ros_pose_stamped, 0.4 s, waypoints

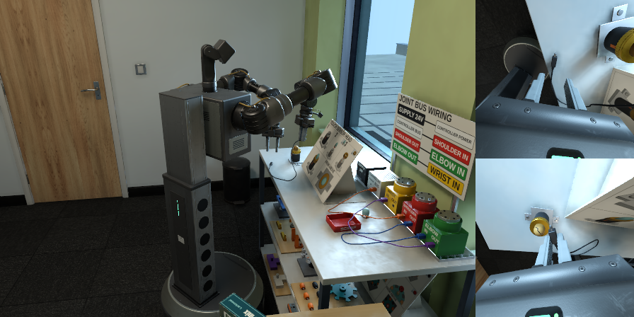R 548 -165 949, -13 4 -99, -32 -95 0, 12. L 429 -57 893, -12 -6 -99, 42 -91 0, 40. Base. Camera -1020 -1224 1601, 66 65 -38, 70 -72 -2
right_pose: {position: {x: 0.5482, y: -0.1649, z: 0.9493}, orientation: {x: -0.984, y: 0.164, z: 0.067, w: 0.010}}
right_gripper: {position: 0.0117}
left_pose: {position: {x: 0.4291, y: -0.0573, z: 0.8929}, orientation: {x: 0.974, y: 0.217, z: -0.067, w: 0.016}}
left_gripper: {position: 0.0397}
base: {forward: 0.0000, left: 0.0000, turn_left: 0.000}

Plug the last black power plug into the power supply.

right_pose: {position: {x: 0.5481, y: -0.1648, z: 0.9494}, orientation: {x: -0.984, y: 0.164, z: 0.067, w: 0.010}}
right_gripper: {position: 0.0000}
left_pose: {position: {x: 0.4235, y: -0.0549, z: 0.8148}, orientation: {x: 0.967, y: 0.243, z: -0.069, w: 0.016}}
